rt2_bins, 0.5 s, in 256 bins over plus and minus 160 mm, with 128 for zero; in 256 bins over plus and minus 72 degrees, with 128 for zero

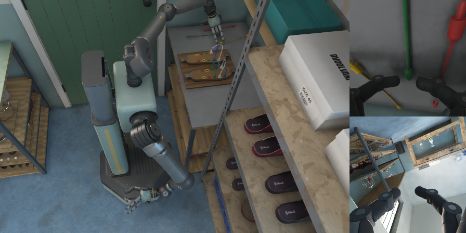R -78 -310 412, -99 9 -7, -11 -95 30, 22, tips 0 -21 145, 23 103 129, 0 19 147, -23 103 129. L 670 597 795, 40 -14 -91, 12 99 -10, 22, tips 0 21 129, 23 -102 130, 0 -19 130, -23 -102 129. Base. Camera 48 -843 2089, 13 52 -84, 98 -18 4

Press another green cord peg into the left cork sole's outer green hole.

0 128 128 128 128 128 128 210 128 128 128 128 128 128 128 128 128 128 128 128 128 128 118 128 128 128 211 128 128 128 128 128 128 128 128 128 128 128 128 128 128 128
